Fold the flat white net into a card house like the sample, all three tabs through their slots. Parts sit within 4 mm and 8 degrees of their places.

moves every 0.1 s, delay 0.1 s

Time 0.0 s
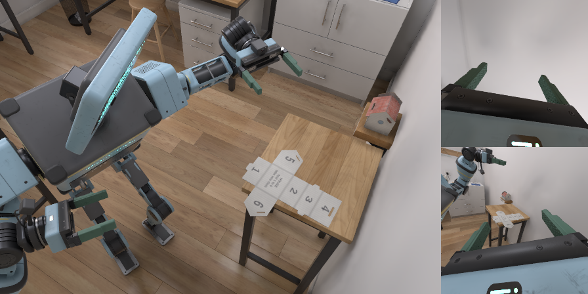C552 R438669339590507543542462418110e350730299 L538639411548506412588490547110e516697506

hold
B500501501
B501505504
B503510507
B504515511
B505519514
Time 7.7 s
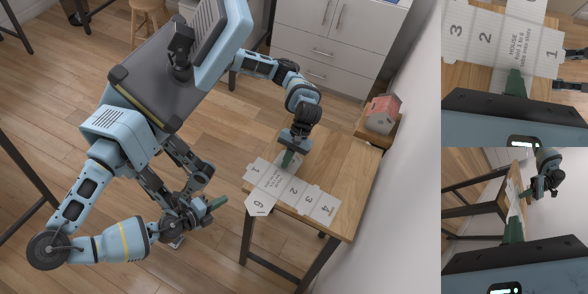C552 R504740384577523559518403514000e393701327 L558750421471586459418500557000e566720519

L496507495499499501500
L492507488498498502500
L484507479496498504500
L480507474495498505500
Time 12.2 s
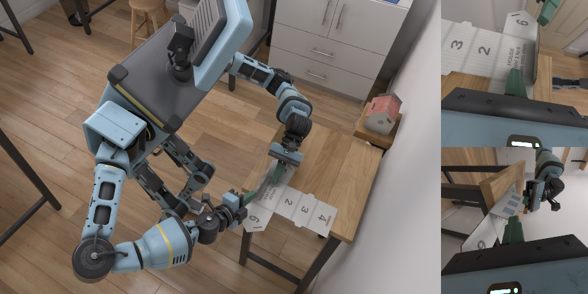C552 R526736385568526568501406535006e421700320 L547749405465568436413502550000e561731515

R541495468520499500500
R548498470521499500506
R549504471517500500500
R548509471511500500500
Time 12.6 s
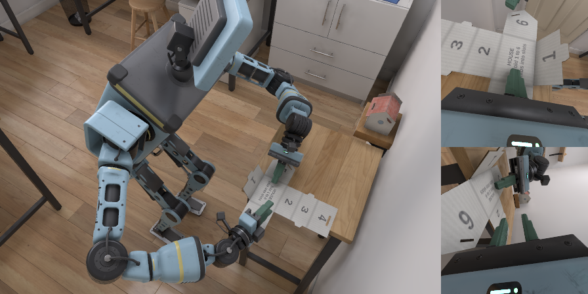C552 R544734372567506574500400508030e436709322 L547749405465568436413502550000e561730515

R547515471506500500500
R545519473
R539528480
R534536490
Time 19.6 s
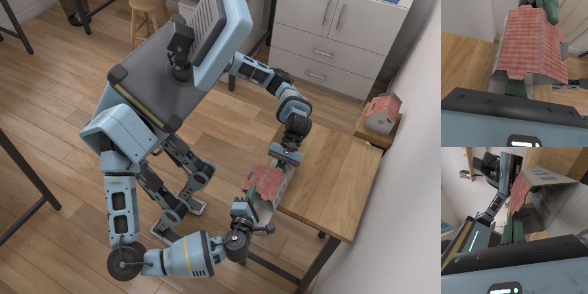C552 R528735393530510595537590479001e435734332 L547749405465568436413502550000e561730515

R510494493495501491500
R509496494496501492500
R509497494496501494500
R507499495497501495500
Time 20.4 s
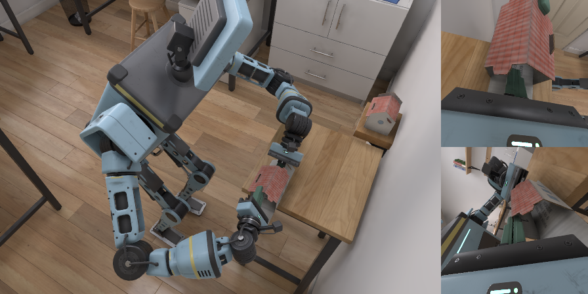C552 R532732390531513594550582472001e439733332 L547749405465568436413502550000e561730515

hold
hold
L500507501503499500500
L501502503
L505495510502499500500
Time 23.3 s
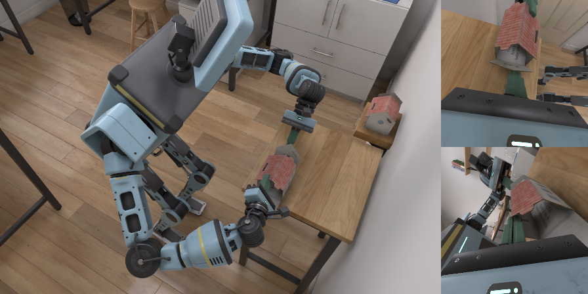C552 R539731401532513594550582471001e446735335 L559735429466570437412500548000e563721535

L493499486
L494500489
L495500491
L496500493
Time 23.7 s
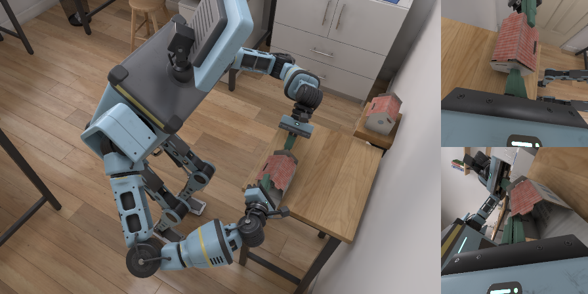C552 R539731401532514594550582471001e446735335 L556734423466570437412500548000e564721530

L497500494
hold
hold
R501500502
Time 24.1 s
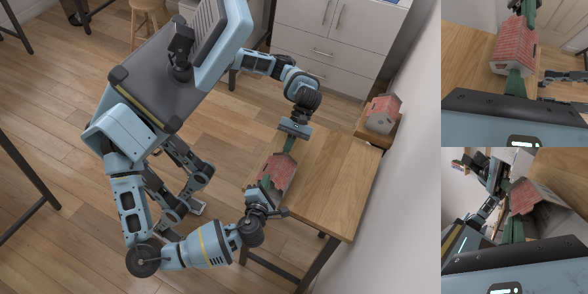C552 R539731401532514594550582471001e446735335 L556734422466570437412500547000e564722529

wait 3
R500501502 L503494505501500499500
R500502502 L507487510504500498500
R500503501 L508480508511500494500
R500503499 L506476501517501490500e515464473
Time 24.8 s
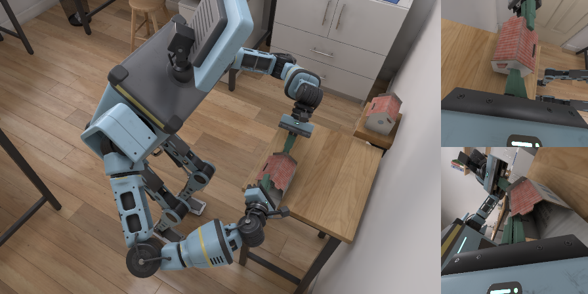C552 R539732401532514594550582471001e446735335 L558731425468573440412500547000e566716527

R500503499 L501474491519501489500
R500503499 L496478484518500490500
R500503500 L490490478514500493500
L487502475509500496500
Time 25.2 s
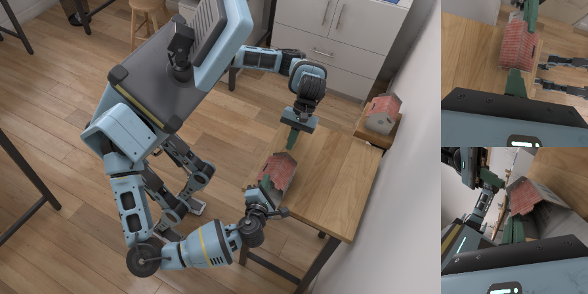C552 R539732401532513594550582472001e446736335 L557721420480590462412500548000e570702509

L489511479504500498500
L492514486
L496514493
L499511497
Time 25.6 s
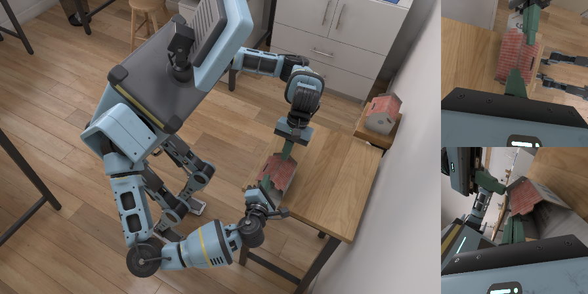C552 R539732401532513594550582472001e446736335 L552725412482593468412500548000e569703501

L500508500
L500506500
hold
hold
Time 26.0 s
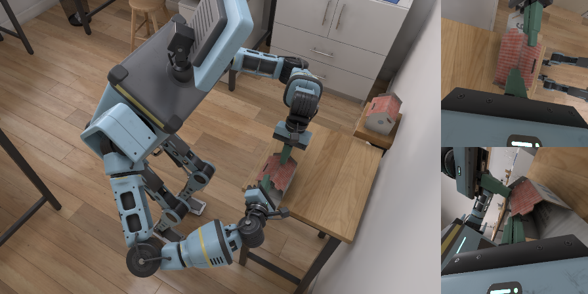C552 R539732401532513594550582472001e446736335 L553727412482593467412500548000e569704501

hold
hold
hold
R500500500500500500500
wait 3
R500500500500500500517
hold
hold
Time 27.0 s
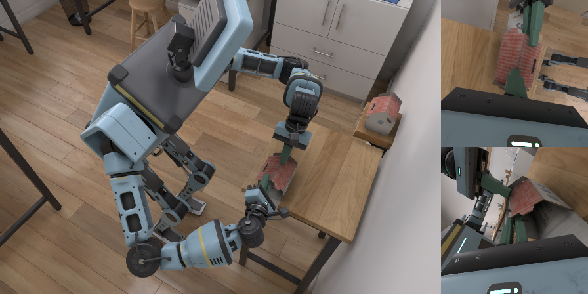C552 R539732401532513594550582472018e446736336 L553728412482593467412500548000e569704501

hold
R499500496
R496500488499500500500
R492501477497500498495
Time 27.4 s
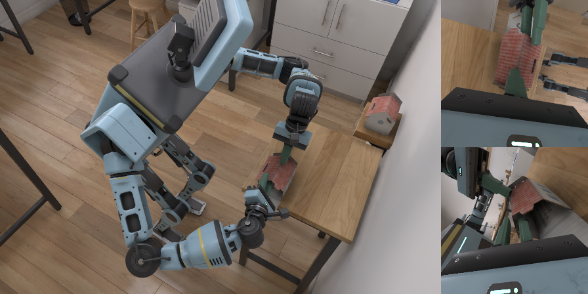C552 R538732399532513594550582471018e445735335 L553728412482593467412500548000e569704501

R486505465493502493500
R482510457489504488494
R480515454485505483500
R480520455482506481494
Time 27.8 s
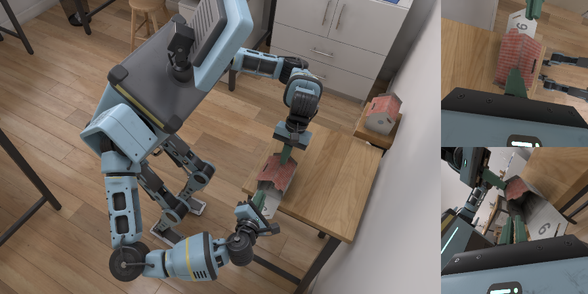C552 R531736381540522589561567457006e432732331 L553728412482593467412500548000e569704501

R482526459482506481500
R486533467485505484500
R492541481488504488500
R499540496492503492500
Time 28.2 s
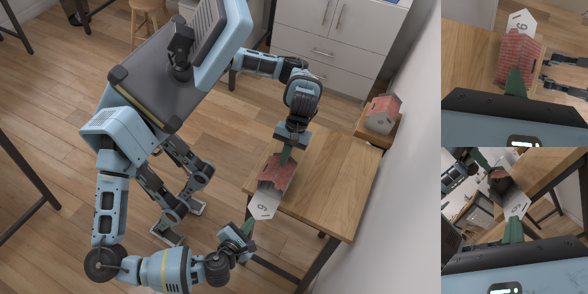C552 R524750367553530579569539439000e418732331 L553728412482593467412500548000e569704501

R507527511496502495500
R511511518498501497500
R510496518
R508485513
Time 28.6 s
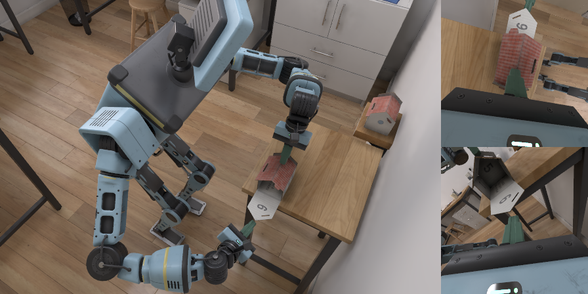C552 R528757373556531577570532436000e420737333 L553728412482593467412500548000e569704501

R505477508
R504474507e505487492
R505472510e507487492
R508473514e511492495
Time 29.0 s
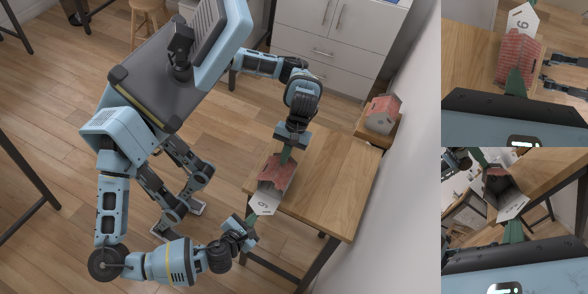C552 R530746377556531577570532436000e422732330 L553728412482593467412500548000e569704501

R511478518
R512482521
R513487523
R513492522
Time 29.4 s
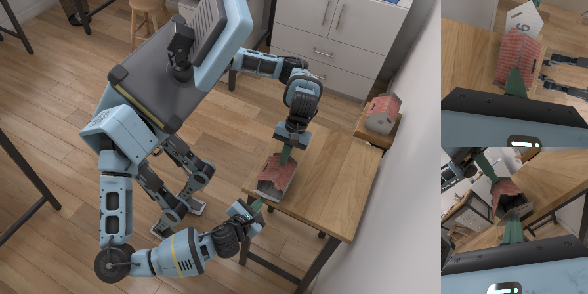C552 R535737386556531577570532436000e429731330 L553728412482593467412500548000e569704501

R510496518
R508498513
R506500511
R505501508
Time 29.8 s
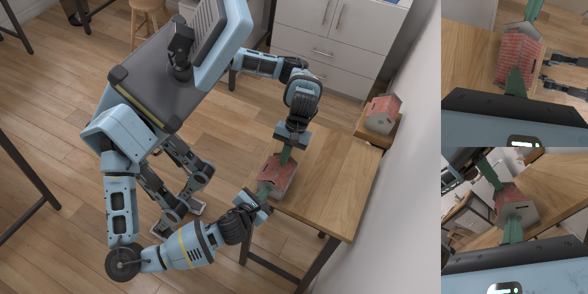C552 R539736393556531577570532436000e434732331 L553728412482593467412500548000e569704501

R504501506
R504500505
hold
hold
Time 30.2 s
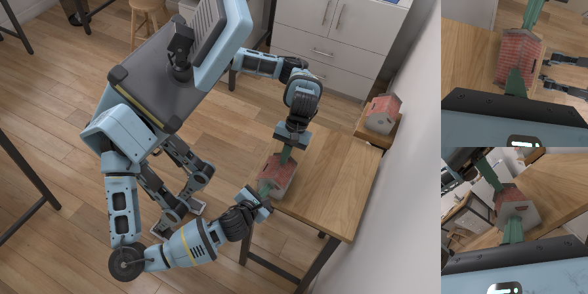C552 R540736394556531577570532436000e436733331 L553728412482593467412500548000e569704501

hold
R495499494 L500495502
R489497486500500500529 L500486504500501500528
R484492481 L500476509
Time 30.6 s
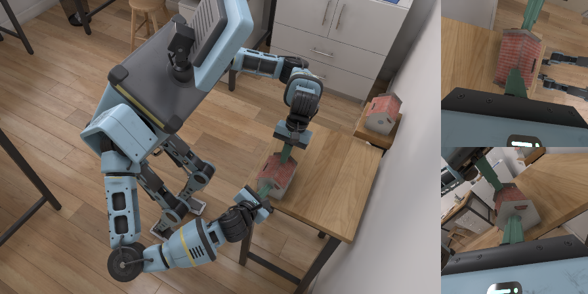C552 R538736392556531577570532436007e433732331 L553725413482593467413500548000e570703502

R480488480500500500540 L500472514500500500540
R479486481500500500538 L500472517500500500540
R480485483500500500540 L499474518500500500540
R480485484500499501540 L499476518500500500540
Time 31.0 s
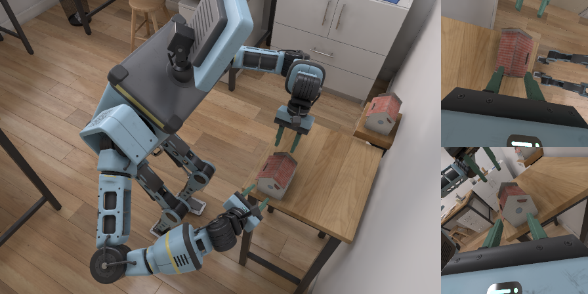C552 R529730383556531577570532436065e423727328 L552713419482593467413501549058e571697505

R480486484500499500540 L499477517500500501540
R483488486500500500530 L499480514500500501538
R487490490 L499485511
R494495494 L500492506
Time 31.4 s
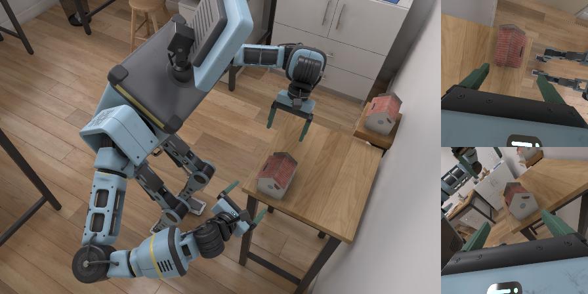C552 R521724377556531577570532436109e415721326 L552704426482593467412500548110e571694509

R499499498
hold
R500500500
L499500500
hold
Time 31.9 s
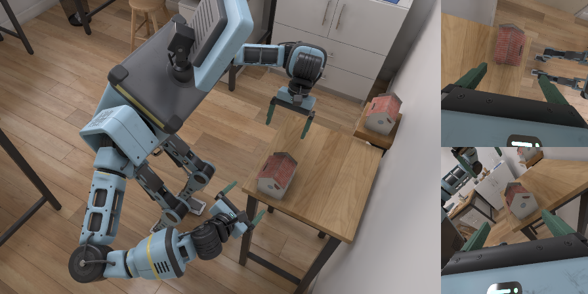C552 R521724377556531577570533436109e415721326 L552704426482593467412500548110e571693509

hold
hold
hold
hold
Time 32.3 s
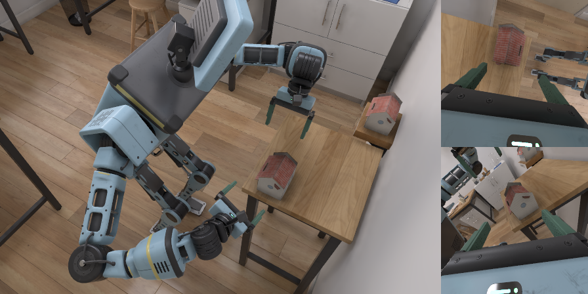C552 R521724377556531577570533436109e415721326 L552704426482593467412500548110e571693509

hold
hold
hold
hold
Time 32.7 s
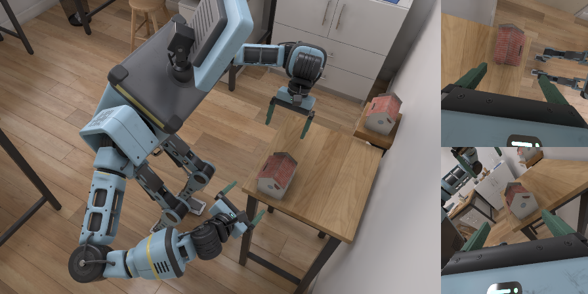C552 R521724377556531577570533436109e415721326 L552704426482593467412500548110e571693509

done
